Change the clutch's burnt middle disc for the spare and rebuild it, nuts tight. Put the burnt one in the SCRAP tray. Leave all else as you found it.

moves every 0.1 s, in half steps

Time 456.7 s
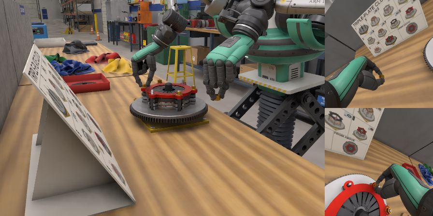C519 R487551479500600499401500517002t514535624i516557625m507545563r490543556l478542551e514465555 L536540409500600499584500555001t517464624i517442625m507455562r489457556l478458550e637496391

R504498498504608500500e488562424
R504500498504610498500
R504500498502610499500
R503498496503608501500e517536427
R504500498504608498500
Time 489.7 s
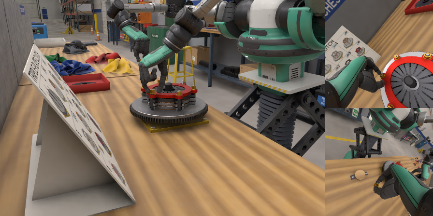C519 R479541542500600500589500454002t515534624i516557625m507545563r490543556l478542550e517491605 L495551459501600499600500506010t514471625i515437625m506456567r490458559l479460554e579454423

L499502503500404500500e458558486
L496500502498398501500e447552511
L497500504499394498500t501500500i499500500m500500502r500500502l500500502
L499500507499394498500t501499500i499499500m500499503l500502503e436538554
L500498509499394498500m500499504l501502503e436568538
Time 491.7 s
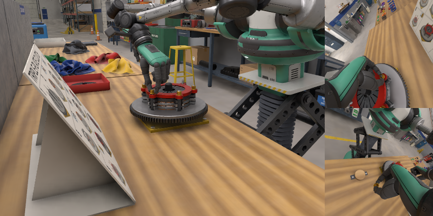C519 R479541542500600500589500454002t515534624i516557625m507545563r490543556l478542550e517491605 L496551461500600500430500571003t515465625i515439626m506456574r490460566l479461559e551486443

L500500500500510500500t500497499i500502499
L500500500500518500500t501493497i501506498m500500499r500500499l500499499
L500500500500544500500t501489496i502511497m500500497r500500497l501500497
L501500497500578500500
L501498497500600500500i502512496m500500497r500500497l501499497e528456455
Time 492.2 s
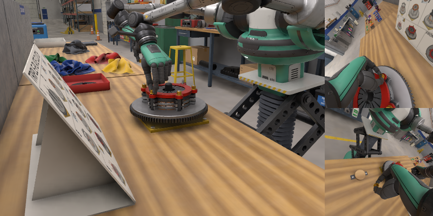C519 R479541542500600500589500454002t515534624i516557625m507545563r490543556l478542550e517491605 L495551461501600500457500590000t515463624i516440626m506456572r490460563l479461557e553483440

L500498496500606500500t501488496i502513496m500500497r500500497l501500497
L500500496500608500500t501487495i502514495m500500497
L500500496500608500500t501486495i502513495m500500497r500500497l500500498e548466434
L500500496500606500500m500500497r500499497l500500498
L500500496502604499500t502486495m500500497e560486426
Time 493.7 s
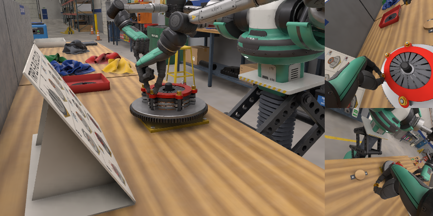C519 R479541542500600500589500454002t515534624i516557625m507545563r490543556l478542550e517491605 L495551459499600498586500448000t516462624i517439626m507455562r490457556l478459551e584482401

L499498498502574499500
L500498500502578499500e473550508
L501500502501584497500
L501500502501590497500
L502500504501596497500e434532550
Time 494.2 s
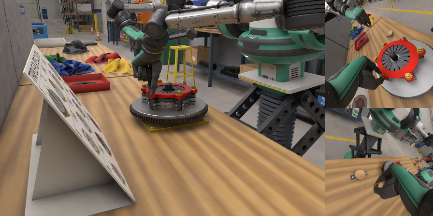C519 R479541542500600500589500454002t515534624i516557625m507545563r490543556l478542550e517491605 L494551459499600499527499404000t516461624i517439626m507455562r489457556l478459551e576495405

L503500505501602497500
L503498505499606498500t500492497i501514495
L503498505500608500500t501496499i501510497e426506593
L505498504498608501500t501497499i500508497
L505498504497608499500t502494498i501509497m500500501r500500501l500500501
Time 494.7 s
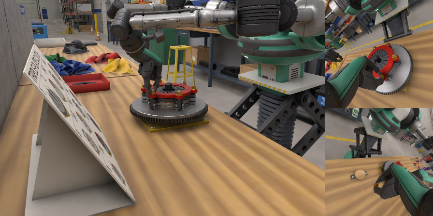C519 R479541542500600500589500454002t515534624i516557625m507545563r490543556l478542550e517491605 L495551460499600501437500423002t514464624i516440625m507455562r489457556l478459551e557498426

L504498503497604499500t502491497i501509497e453492601
L504500503497594499500t502489496i502509497e469470588
L503498501497584499500t502486496i502511497r500500499l501500500e482460571
L504498498497554499500t502484495i502512496
hold
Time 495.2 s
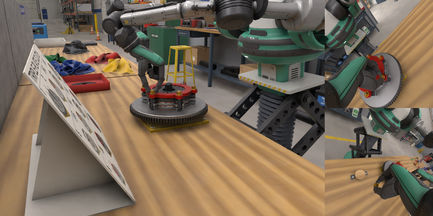C519 R479541542500600500589500454002t515534624i516557625m507545563r490543556l478542550e517491604 L495551461500600501401501489002t515465625i516442625m507455563r490457556l478459551e549493446

Lm500500499
L502498499498500501500t502485495
L502498499t501488496i501509497
L502498499498498501500t501495499i501503499m500500501
L502498499498496501500t500501500i500499500m500500501
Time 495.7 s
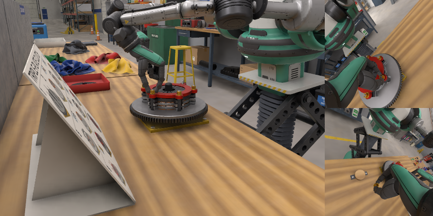C519 R479541542500600500589500454002t515534624i516557625m507545563r490543556l478542550e517491605 L495551461500600501400501491002t515465625i516442625m507455562r490457556l478459551e549493446

L502498499500488500500t500501500i500499500
L500500500501474502500t500501500i499498500
L499500498501442502500t501502500i500498500
L501500497500412500500t501503500i500497500
L502500495502396499500t500502500
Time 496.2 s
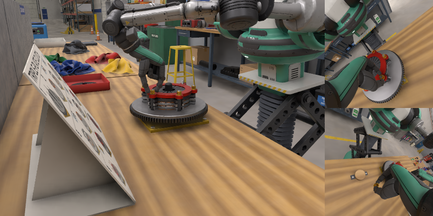C519 R479541542500600500589500454002t515534624i516557625m507545563r490543556l478542550e517491605 L495551461500600500412500453007t515469625i516439625m507455563r490457556l478459551e552494438

L502500495503392501500t500502500m500500501r500500501l500500501
L503500496503390501500m500501505r500502504l500500503e564486392
L501498497503390501500m500500504r500501504l500501503
L501498497503392501500i499500500m499499504r500500504e573476414
L501498497503394501500m499501505r500500503l501502503
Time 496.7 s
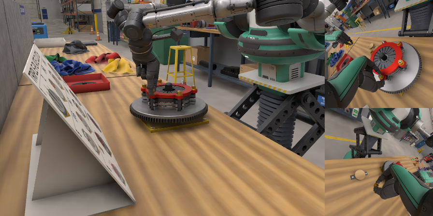C519 R479541542500600500589500454002t515534624i516557625m507545563r490543556l478542550e517491605 L495551460500600499491499400010t515470625i516437625m507455568r490458560l478459554e568490413

L501498497503396501500i499500500l501502503e572458444
L501496497504400503500m500501503r500500502
L501496497502404504500i500501500r500501501l500500502e548428487
L502498499501408502500r500501501
L503498501501426502500r500501501
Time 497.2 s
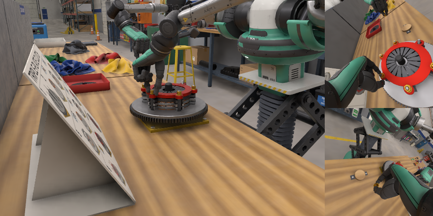C519 R479541542500600500589500454002t515534624i516557625m507545563r490543556l478542550e517491605 L495551459500600499573499431010t515471625i515436626m506456572r490459563l478461558e582474406

L501496502501446502500e501410552
L500498500500456500500
L501498497500458500500m500500501r500500501e492426568
L504500498502458499500m500500502l501500501e495454549
L504500503501456497500r500500502e495474532
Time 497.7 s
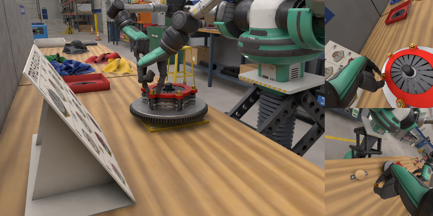C519 R479541542500600500589500454002t515534624i516557625m507545563r490543556l478542550e517491605 L495551459500600500595500469009t515471625i515436625m506457573r490460564l478461558e581455421

L501500502499454498500e493484524
L499500503500452500500m500500501l500500501e492496514
L499500503500444500500e489514497
L499502503499424498500e475538484
L499500503499406498500e460556486
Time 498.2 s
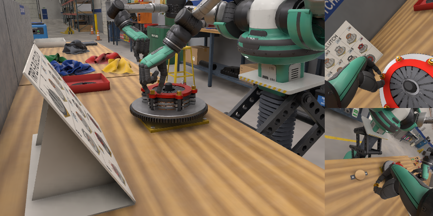C519 R479541542500600500589500454002t515534624i516557625m507545563r490543556l478542550e517491605 L495551459501600499598500520009t515471625i515437625m506457574r490460566l479461560e578457422

L499498503500396500500e448552508
L499500503499394498500
L498500505497394499500e437534555
L500502509499394498500e435568540
L501502506499392498500e440582533
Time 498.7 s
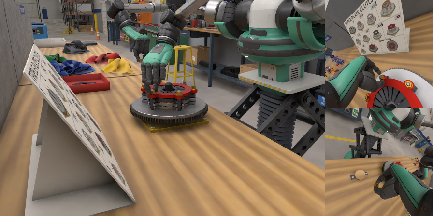C519 R479541542500600500589500454002t515534624i516557625m507545563r490543556l478542550e517491605 L494550460499600500540500592009t515471625i515437625m506457574r490460566l479461560e563469429

L503504501501392497500
L504500503501392497500e459540559
L505504504501392497500
L500498504500392500500
L502498504500412500500
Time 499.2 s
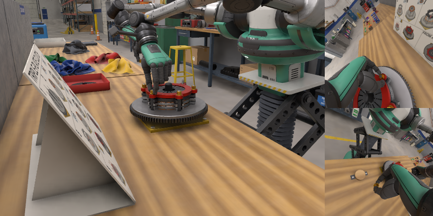C519 R479541542500600500589500454002t515534624i516557625m507545563r490543556l478542550e517491605 L495551461500600500444500583009t515471625i515437625m506457574r490460566l479461560e552484442

L504502500500454500500
L502500499
L502498499500500500500
hold
Lt500493500i501505500
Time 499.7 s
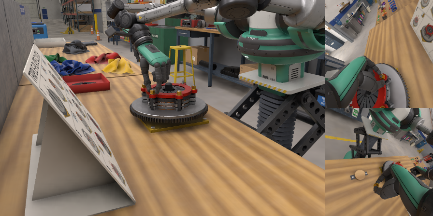C519 R479541542500600500589500454002t515534624i516557625m507545563r490543556l478542550e517491605 L496551461500600500429500570009t515471625i515437625m506457574r490460566l479461560e551487443

L500500500500502500500
Lt500493499i501505500
L500498500500504500500t500493500i500501500
L500498500500510500500t500494498i500506498
L500500500500518500500t501489496i501511496m500500497r500500497l500500498
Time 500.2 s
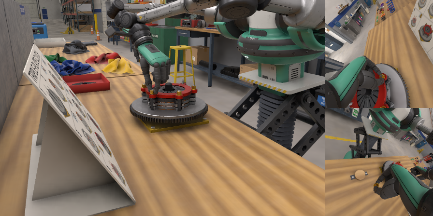C519 R479541542500600500589500454002t515534624i516557625m507545563r490543556l478542550e517491605 L495551461500600500431500573001t515464625i516440626m506457574r490460566l479461560e551486443

L500500500500540500500t502485494i503516494l501500497
L500498500500572500500m500500497r500500497
L501498497500594500500t501486495m500500497r500500497l501499497e525458459
L501498497500602500500i502515495m500500497
L498498496500604500500m500500497r500500497l500500498
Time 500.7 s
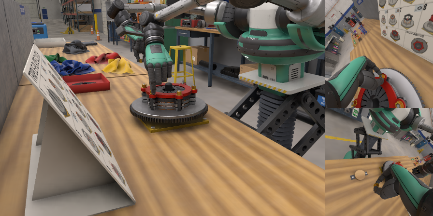C519 R479541542500600500589500454002t515534624i516557625m507545563r490543556l478542550e517491605 L496551461501600500491500600000t515463624i517441625m506456569r490460561l479460555e556479435

Rt501514496i503485494 L498500496500604500500m500500497r500500497l500500498e545468436
L500500496502602499500
L500500496502602499500m500500497r500499497l500499498e557480430
L500500496503600501500
L500500496501596502500t502485495m500500497l500499498e561502432
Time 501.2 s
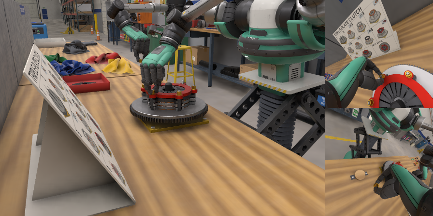C519 R479541542500600500589500454002t514534624i517556625m507545563r490543556l478542550e517491605 L495551459501600499576500565000t515464624i516442625m507456565r490459557l478460553e569473417

L500500496501592502500
L501498497503586501500m500499498r500499499l500499499e555512447
L501498497503580501500
L501498497501576502500
Rt503515495 L499498498501572502500e524516478
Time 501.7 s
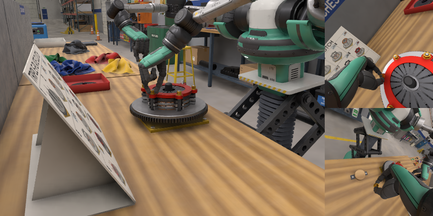C519 R479541542500600500589500454002t514534624i517556625m507545563r490543556l478542550e517491605 L495551459500600499600500493000t517463624i516441626m507455563r490458556l478458551e582477405

L499498498503568501500
L499498498503566501500
L499498498502566499500
L500498500502554499500t499487495r499499499
L502498499502528499500
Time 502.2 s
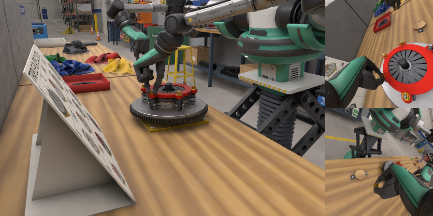C519 R479541542500600500589500454002t515534624i517556625m507545563r490543556l478542550e517491605 L494551459499600499578500438000t517463624i516441626m507455563r490458556l478458551e584485401

L502498499502508499500
hold
Rt504514495i501486495
L502498499502502499500t499486495i503517493
L503498501502510499500
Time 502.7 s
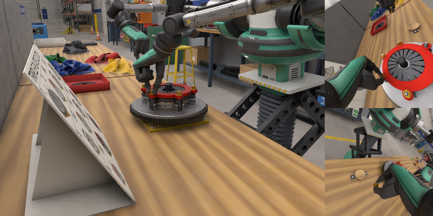C519 R479541542500600500589500454002t516534624i516557626m507544563r490543556l478542550e517491605 L494551459499600500575501434000t516463624i516440626m507455563r489457556l478458551e584487401

L503498501499520498500
L503498501499530498500e489516504
L503498501499540498500
L503498501499548498500
Rt500514496 L503498501500552500500
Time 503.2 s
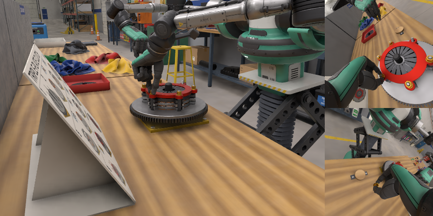C519 R479541542500600500589500454002t517535624i516557626m507544563r490543556l478542550e517491605 L494551459499600499552500414000t515463624i516440626m507455563r489457556l478458551e580492402

L503498501502552499500e469520519
L504498503501552497500
L504498503499552498500
L504498503499552498500
L504498503499552498500
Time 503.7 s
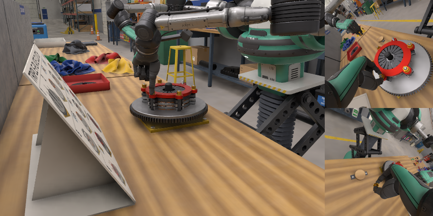C519 R479541542500600500589500454002t516534624i516557626m507544563r490543556l478542550e517491605 L494551460499600500507500400000t514463624i517440625m507455563r489457556l478458551e572497408

L504498503499552498500e464504538
L504498503500552500500
L504498503500552500500t504486496i502517494
L504498503499552498500
L504498503497552499500
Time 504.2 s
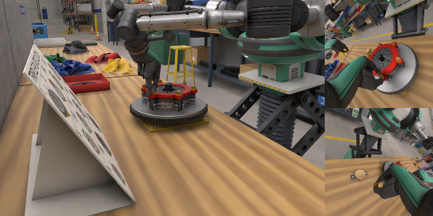C519 R479541542500600500589500454002t516534624i516557626m507544563r490543556l478542550e517491605 L495551460499600501460501409001t513464625i516442625m507455563r489457556l478458551e562499419

L504498503498552501500t504484494e465494549
L504498503498552501500
L503498501497552499500
L503498501497552499500
L504498503497552499500
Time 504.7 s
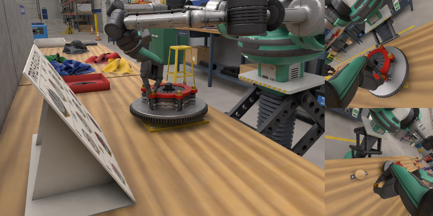C519 R479541542500600500589500454002t516534624i516557626m507544563r490543556l478542550e517491605 L495551461499600501422500437001t516465625i516442625m507455563r489457556l478458551e554499432

L504498500497546499500
L502498499500488500500
Lt498483494i502514494
hold
Rt500514495i503485494
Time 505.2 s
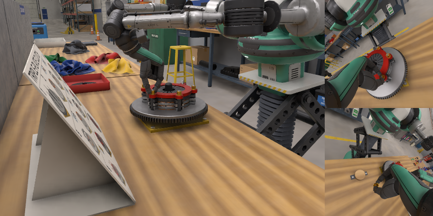C519 R479541542500600500589500454002t516534624i516557626m507544563r490543556l478542550e517491605 L495551461500600501419500441001t516465625i516442625m507455563r489457556l478458551e553499434

hold
R505498497500496500500 Lt500488497i502510497
R521498477500476500500 Lt500497499i501503499
R538500454500454500500 Lt500501500i500499500
R553500434500436500500 Lt500501500i500499500
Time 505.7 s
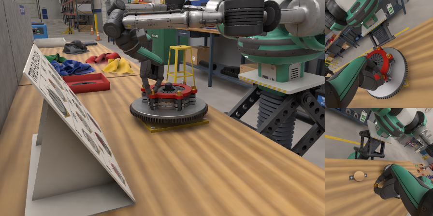C519 R483541537500600500595500470002t514534624i517556625m507544563r490543556l478542550e514491601 L495551461500600501419500441003t516467625i516441625m507455563r489457556l478458551e553499434

R562500422500424500500e469486431 Lt500501500i500498500
R566500418500418500500e468484417 Lt500502500i500497500
R568500417500416500500e471490411 L502494499t500507499i499493500m500500502r500501502l500501501
R570500416499416498500t503514496e477488405 L500478500t500509499i499492500m500501505r500501504l501502503
R568500417497418499500e485478399 L504462495501498502500t499507499m500501504l501502506
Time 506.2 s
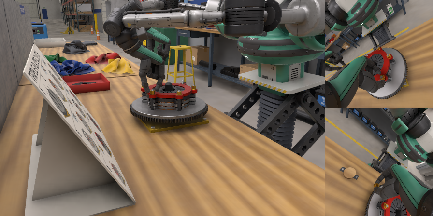C519 R501541516500600500590500543002t514534624i517556625m507544563r490543556l478542550e507487579 L495549461500600501419500441013t516473624i515434625m507456565r490458558l478459552e553499433

R564500421498422501500e495470400 L517450481500488500500t499503500m500501507r500501506l500500504
R561500428500428500500e505464401 L533450461500474500500i500498500m500500504r500500504l500500502e540472428
R556500435500436500500t503515495e512466411 L549466439500460500500m500499504r500500503l500500502e566480400
R549502443498444501500e513480424 L562484422502450499500m500500502r500500502e590490386
R538510454498454501500e510496440 L568494417502446499500m499500502r500500502
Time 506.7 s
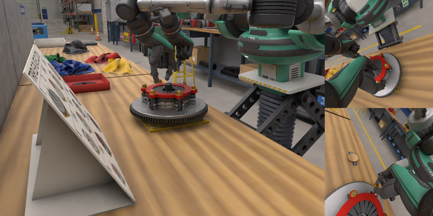C519 R516542498500600500547500588002t515534624i517556625m507544563r490543556l478542550e508480554 L504540448498600500438499422018t515476624i515430625m507456572r490459564l478460557e567493413

R527518467498466501500e507504455 L568494417501444497500m499500502l501500502
R515522482499480498500 L566494418501444497500m500500502r500500501
R506522494499492498500 L566494418501446497500r500501501
R502512499 L562492422502450499500m500500501l500501501
L558494427502452499500r500501501
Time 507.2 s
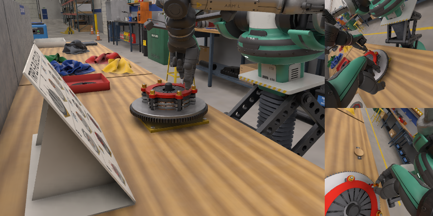C519 R520547493500600500531500595002t515534624i517556625m507544563r490543556l478542550e509482547 L522538426499600499483499401018t515476624i515430625m506457574r490459566l479461559e596494394

L553494434502456499500e589500476
L546496443501462497500
Rt504515495i501486495 L538496454499470498500
L532496462500476500500
L522496470500480500500
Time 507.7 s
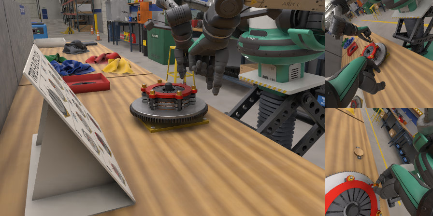C519 R520547493500600500531500595002t517534624i516557626m507544563r490543556l478542550e509482548 L534537412500600500516500401018t515476624i515430625m506457574r490460566l478461560e617495390

L518498479499486498500
L509500488
Rt501514495 L503500496500498500500
hold
hold
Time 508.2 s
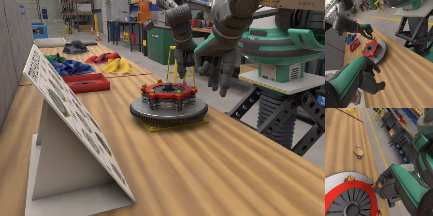C519 R520547493500600500531500595002t517535624i516557626m507544563r490543556l478542550e509482548 L536537409500600500523500403018t515476624i515430625m506457574r490460566l478461560e620496390

hold
Rt500514496
R500500500
R499502498
R499504498501504502500
